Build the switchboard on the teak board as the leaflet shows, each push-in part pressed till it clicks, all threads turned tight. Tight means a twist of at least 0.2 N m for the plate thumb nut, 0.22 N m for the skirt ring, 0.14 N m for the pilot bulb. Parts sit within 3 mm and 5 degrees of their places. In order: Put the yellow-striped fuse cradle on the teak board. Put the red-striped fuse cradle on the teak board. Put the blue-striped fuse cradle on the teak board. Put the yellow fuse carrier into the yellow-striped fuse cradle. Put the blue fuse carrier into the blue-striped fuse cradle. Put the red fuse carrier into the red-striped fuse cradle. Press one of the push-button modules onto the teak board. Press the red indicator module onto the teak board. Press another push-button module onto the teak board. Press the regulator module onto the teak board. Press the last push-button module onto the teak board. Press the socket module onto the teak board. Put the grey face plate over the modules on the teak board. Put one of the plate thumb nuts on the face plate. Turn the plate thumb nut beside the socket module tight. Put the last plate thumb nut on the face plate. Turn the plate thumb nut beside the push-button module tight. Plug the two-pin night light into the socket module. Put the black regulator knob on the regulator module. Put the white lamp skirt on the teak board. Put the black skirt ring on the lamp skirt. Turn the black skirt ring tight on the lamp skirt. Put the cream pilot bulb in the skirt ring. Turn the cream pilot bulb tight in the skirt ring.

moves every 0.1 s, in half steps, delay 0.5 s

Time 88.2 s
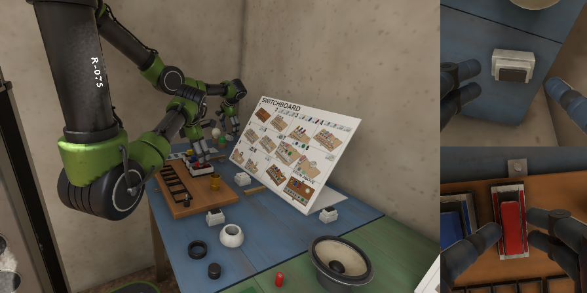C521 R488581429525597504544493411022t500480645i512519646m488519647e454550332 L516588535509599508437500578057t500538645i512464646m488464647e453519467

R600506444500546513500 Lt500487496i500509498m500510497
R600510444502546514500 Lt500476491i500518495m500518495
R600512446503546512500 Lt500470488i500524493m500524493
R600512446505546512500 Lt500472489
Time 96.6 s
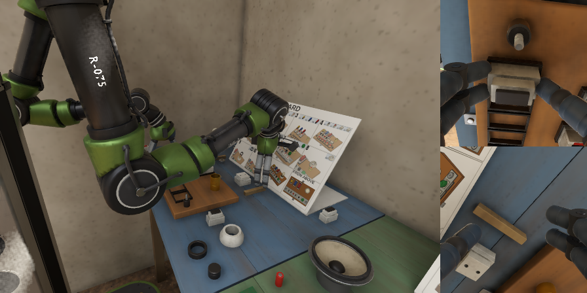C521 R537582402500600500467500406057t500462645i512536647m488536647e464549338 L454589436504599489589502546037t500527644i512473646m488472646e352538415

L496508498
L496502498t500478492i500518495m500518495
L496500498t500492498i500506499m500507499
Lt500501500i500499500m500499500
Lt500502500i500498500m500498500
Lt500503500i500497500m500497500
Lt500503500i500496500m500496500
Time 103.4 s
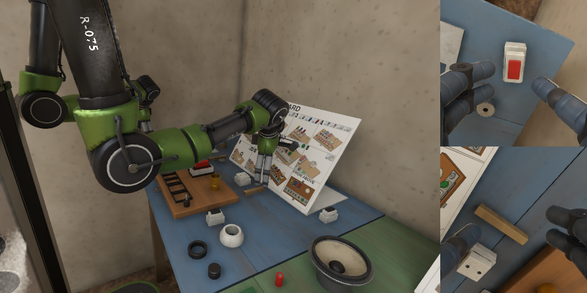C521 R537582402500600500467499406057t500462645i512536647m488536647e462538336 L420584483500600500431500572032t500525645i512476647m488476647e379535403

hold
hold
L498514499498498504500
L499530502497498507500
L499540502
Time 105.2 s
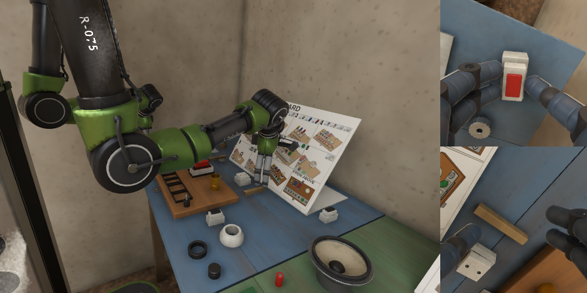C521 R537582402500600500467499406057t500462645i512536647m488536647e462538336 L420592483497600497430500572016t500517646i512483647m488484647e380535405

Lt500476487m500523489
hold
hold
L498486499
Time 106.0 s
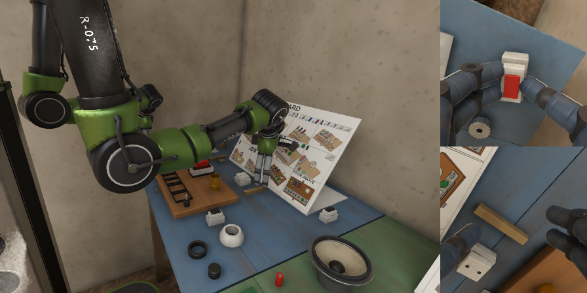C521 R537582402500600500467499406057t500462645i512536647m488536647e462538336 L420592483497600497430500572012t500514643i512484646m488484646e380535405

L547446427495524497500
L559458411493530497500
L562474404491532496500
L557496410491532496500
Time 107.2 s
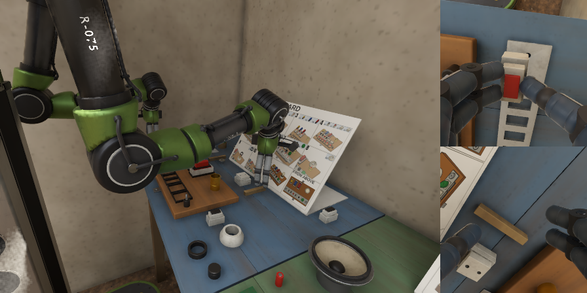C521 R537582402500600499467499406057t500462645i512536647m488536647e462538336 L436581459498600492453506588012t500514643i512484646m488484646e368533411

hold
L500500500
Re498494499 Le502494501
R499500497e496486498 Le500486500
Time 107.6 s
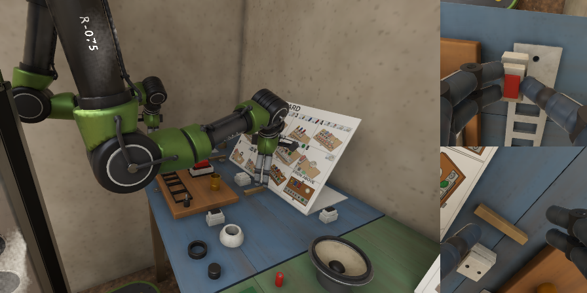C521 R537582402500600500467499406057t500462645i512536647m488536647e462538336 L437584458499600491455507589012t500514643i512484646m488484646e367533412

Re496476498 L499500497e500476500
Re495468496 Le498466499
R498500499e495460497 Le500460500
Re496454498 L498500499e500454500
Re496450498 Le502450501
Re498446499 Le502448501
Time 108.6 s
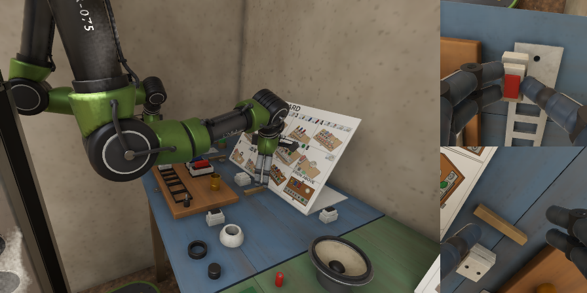C521 R537583402500600499467499406057t500462645i512536647m488536647e461532336 L437584458499600491454507589012t500514643i512484646m488484646e367527412

R498498499e502452501 Le505456503
Re502460501 L498498499e505462503
Re502468501 Le505470503
R498496499 L498496499
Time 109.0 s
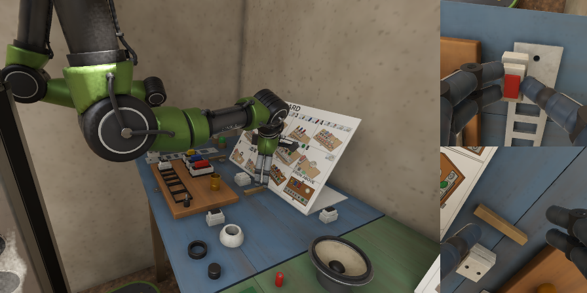C521 R537583402500600499467499406057t500462645i512536647m488536647e461523336 L437584458499600491454507589012t500514643i512484646m488484646e367518412

hold
hold
hold
L501478494
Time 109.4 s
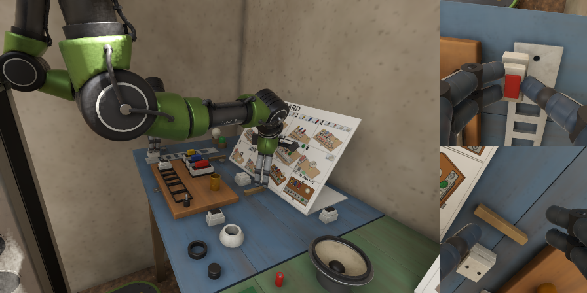C521 R537583402500600499467499406057t500462645i512536647m488536647e462515336 L437584458499600491454507589013t500514644i512485646m488485646e368511412

L506458487
L518438469
L533432447
L549438422
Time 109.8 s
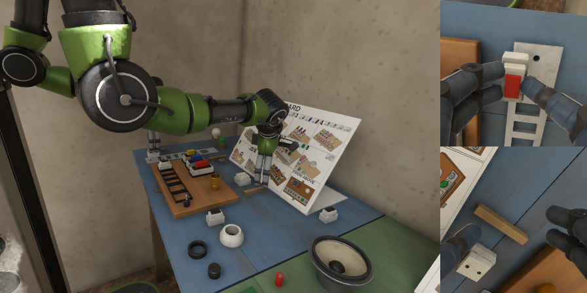C521 R537582402500600499467499406057t500462645i512536647m488536647e462513337 L437584458499600491454507589013t500514644i512485646m488485646e369508412

L562452404
L570470392499506493500
L573488386498510486500
L571508386497510483500
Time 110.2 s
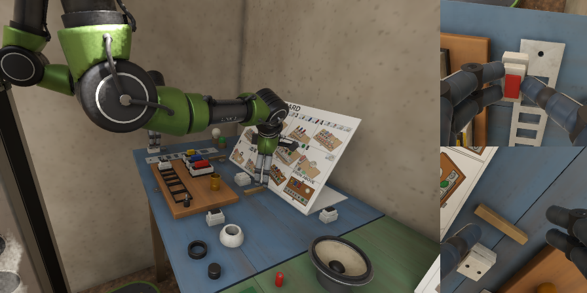C521 R537582402500600500467499406057t500462645i512536647m488536647e462513337 L439578456499600492454507589013t500514644i512485646m488485646e368508413

L569526389496508485500
L558548408495500496500
L544564432497494507500
L526566459497490514500
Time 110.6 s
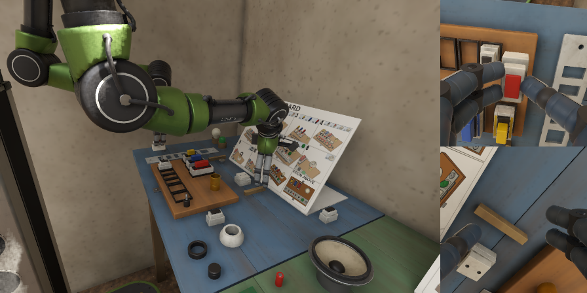C521 R537582402500600499467499406057t500462645i512536647m488536647e462513337 L448570441501600492456507589013t500514644i512485646m488485646e369509422

L514554480499492515500
R498500499 L504534491
L501516498502498505500
hold
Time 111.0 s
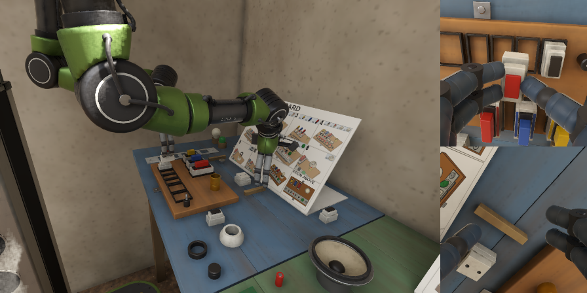C521 R537582402500600499467499406057t500462645i512536647m488536647e462513337 L459575424507599491459511591012t500514644i512485646m488485646e376511428

hold
hold
hold
L498500499
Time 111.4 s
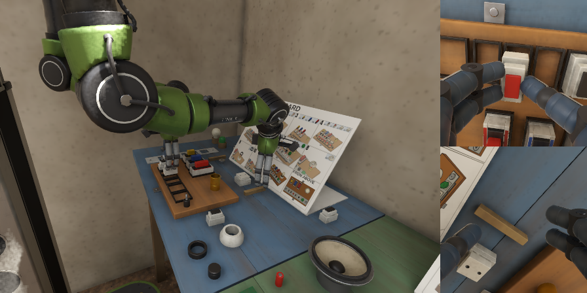C521 R538582402500600500467499406057t500462645i512536647m488536647e462513337 L462583421500600491455508589012t500514644i512485646m488485646e386513427

L495500497502500496500
L495502497
L495506497
L496508498
L496512498
L498512499
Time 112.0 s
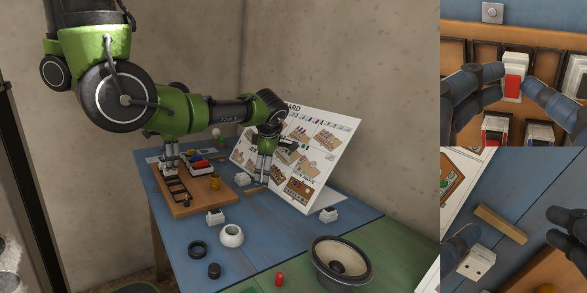C521 R537583402500600500467499406057t500462645i512536647m488536647e462513337 L462584421499600492455507589012t500514644i512485646m488485646e387513427

L498514499t500477489i500524488m500524488
L498514499
L498516499
L498518499
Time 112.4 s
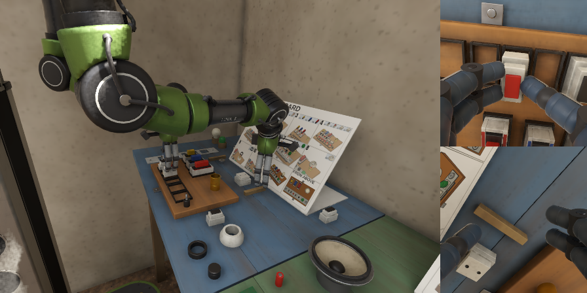C521 R537582402500600500467500406057t500462645i512536647m488536647e462513337 L461585421501600492455507589012t500514644i512485646m488485646e386513427

L498520499
L498520499
hold
Lt500474486i500521491m500521491
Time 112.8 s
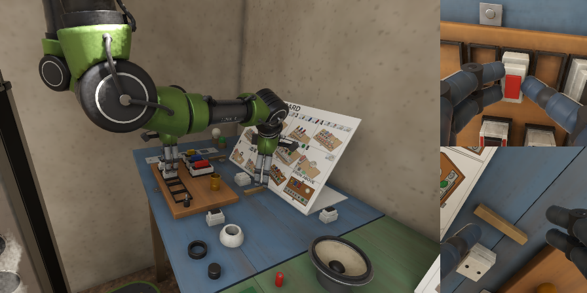C521 R537582402500600500467499406057t500462645i512536647m488536647e462513337 L461586421501600492455507589012t500515644i512485646m488485646e386513427

hold
hold
L498506499
L498500499t500480491i500516494m500517494
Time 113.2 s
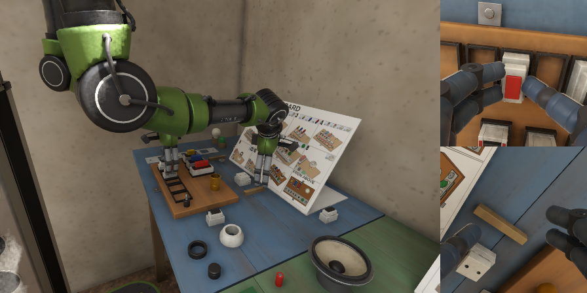C521 R537583402500600500467499406057t500462645i512536647m488536647e462513337 L461587421501600493455507589012t500515644i512485645m488485645e387513427

Lt500493497i500506498m500506498
Lt500501500i500499500m500499500
Lt500502500i500498500m500498500
Lt500503500i500497500m500497500
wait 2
L498498499t500501500i500499500m500498500
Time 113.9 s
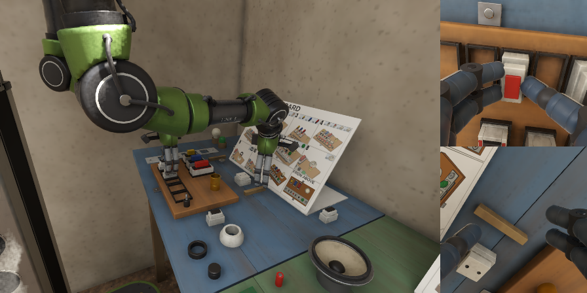C521 R537583402500600500467499406057t500462645i512536647m488536647e462513337 L461587421501600492455507589013t500515643i512484646m488484646e386513427

R499496497 L498496499t500502501i500498500m500498500
R503486486500504500500 L498486499501500498500t500503501m500498500
R510474471502508501500 L496474500500502496500t500503501i500498500m500498500
R518470444502516501500 L490462506499502493500t500503501
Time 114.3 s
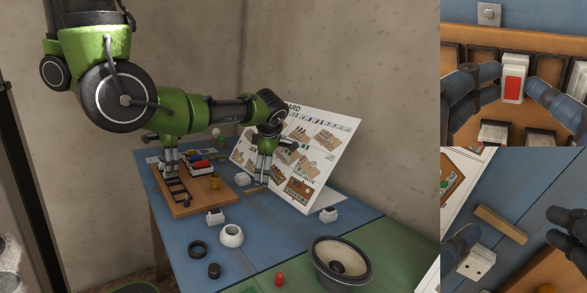C521 R537582402500600500467499406057t500462645i512536647m488536647e462513337 L461588421500600492455507589020t500518644i512481646m488481646e386513427

R530472421503524504500 L478454514498502490500t500506501i500495501m500495501
R539480397503530504500 L457456533500498491500t500512501i500489501m500489501
R543486383502534505500 L434460553503492495500m500490500
R549494377502536505500 L415468570506486501500t500507500i500493500
R552496379502538505500 L403474580508480506500
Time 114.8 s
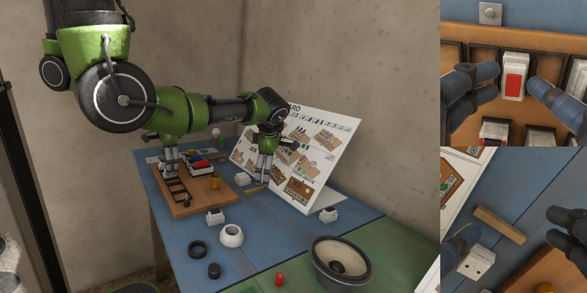C521 R538581401500600500466500406057t500462645i512536647m488536647e461513336 L461586421501600493455507589024t500521644i512479646m488479646e386513427

R561502388502542505500 L398482586508476511500
R571504404503544504500 L395488587507476512500
R582510436503546504500 L395494587506476510500
R590514470503546504500 L396502585506480505500
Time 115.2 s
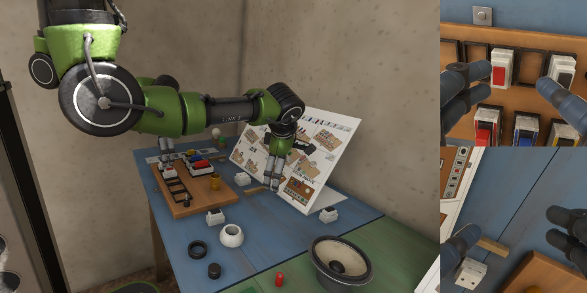C521 R544577386498600502452501412057t500462645i512536647m488536647e459513333 L456579425506600492455510589043t500531646i512471647m488471647e376511429

R595518515503544504500 L404516578507482503500
R594520545503540504500 L417528566505486503500
R585522563504534502500 L441538547506490501500
R573522564504528500500 L464540529
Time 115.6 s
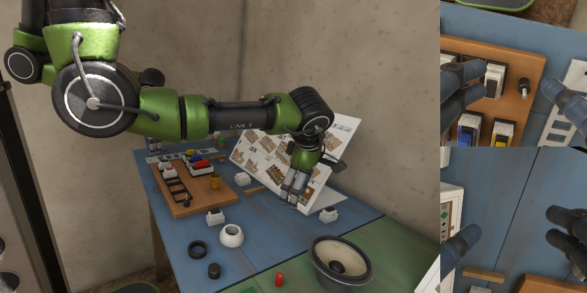C521 R553577368495600505434500425057t500462645i512536647m488536647e460513332 L441576439502600496445505583048t500533645i512468647m488468646e364508424

R555520551503522499500 L482530514
R540518537503516499500 L493516505502498501500
R521512521
hold
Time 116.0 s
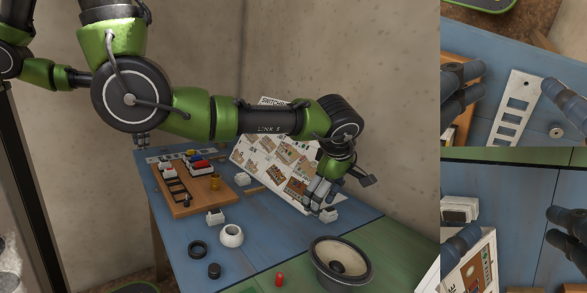C521 R568580367494599508417499444057t500462645i512536647m488536647e473511335 L425577451500600499436501577048t500533645i512468647m488468646e357504411

hold
hold
hold
R498512499 L497500501
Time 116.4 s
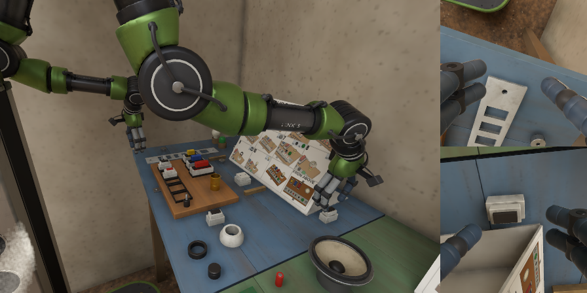C521 R578584376494599511410499455057t500462645i512536647m488536647e485508339 L421582455500600500434500575048t500533645i512468647m488468646e357503407

R496526498
R496538498
R495542496
R497540496
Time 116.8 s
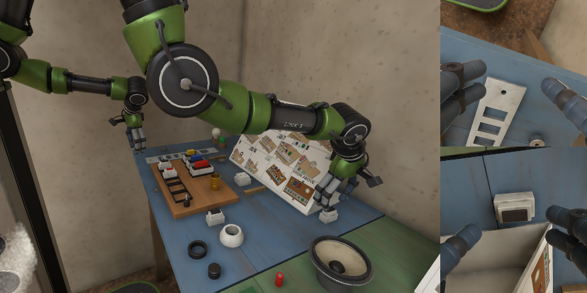C521 R580585377495599511410500457057t500462645i512536647m488536647e486507340 L421582455500600500434499575048t500533645i512468647m488468646e357503407

R496534498
hold
R498510499
hold
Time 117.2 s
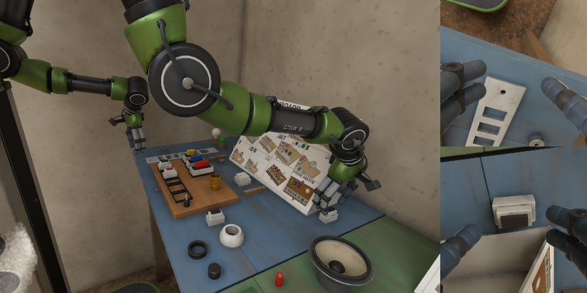C521 R579588377495599511410500457057t500462645i512536647m488536647e487507340 L421583456500600500434499575048t500533645i512468647m488468646e358503407

R498500499t500504500i500496500m500496500
Rt500512500i500488500m500488500
Rt500512500i500488500m500488500
Rt500504499i500497499m500497499
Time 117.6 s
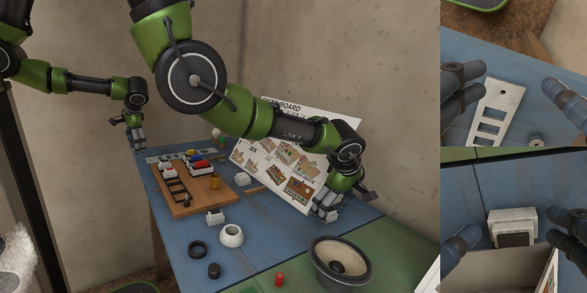C521 R579594377495599511410500457057t500462645i512536647m488536647e489506341 L421582455500600500434499575048t500533645i512468647m488468646e357503407

Rt500513496i500490497m500490497
Rt500524491i500482494m500482494
Rt500530488i500476493m500476493
Ri500476493
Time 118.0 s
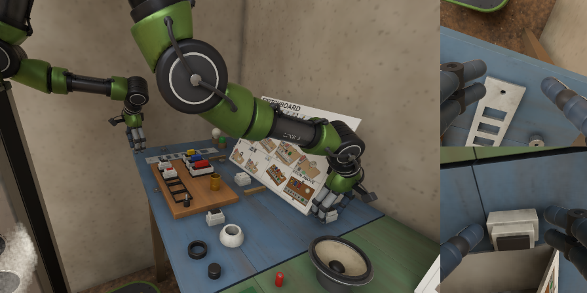C521 R579595377495599511410500457049t500466646i512533647m488533647e489506341 L421583455500600500434499575048t500533645i512468647m488468646e357503407

Ri500475492m500475492
hold
hold
R498482499
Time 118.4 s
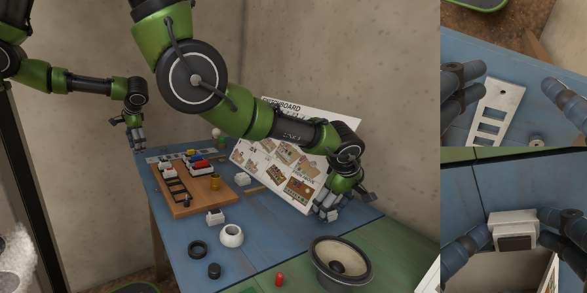C521 R579595377495599511410500457038t500473644i512528646m488528646e489506341 L421583455500600500434499575048t500533645i512468647m488468646e357503407

R498468499
R496450498
R493442497500498500500
R489436495500494500500
R486434493500490500500
R476434486499482502500
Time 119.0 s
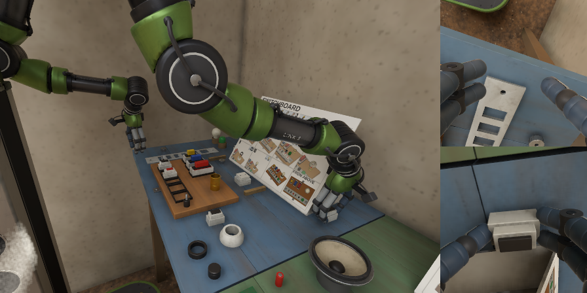C521 R579594377495599511410500457038t500473644i512528646m488528646e489506341 L421583455500600500434499575048t500533645i512468647m488468646e357503407

R466436479499474502500
R449444468500462500500
R433456463500452500500
R417470469500440500500
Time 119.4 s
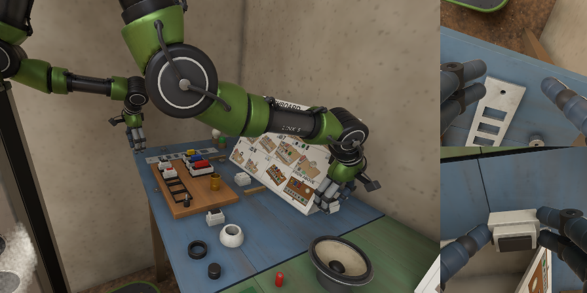C521 R579586377495599511410500456038t500473644i512528646m488528646e485508340 L421583455500600500434499575048t500533645i512468647m488468646e357503407

R406480483499430502500
R397488501499422502500
R393492519499418502500
R390494533499418502500
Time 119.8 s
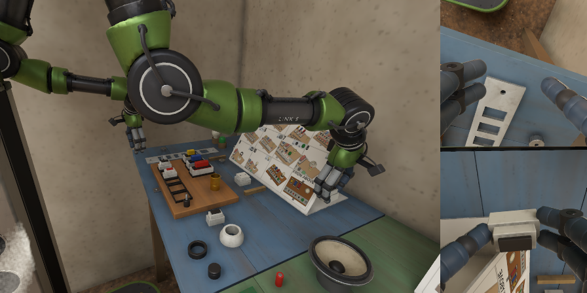C521 R574576374493599510416500445038t500473644i512528646m488528646e480510337 L421583456500600500434499575048t500533645i512468647m488468646e358503407

R389496541501418503500
R389496550501418503500
R389498555501418503500
R388498561499418502500
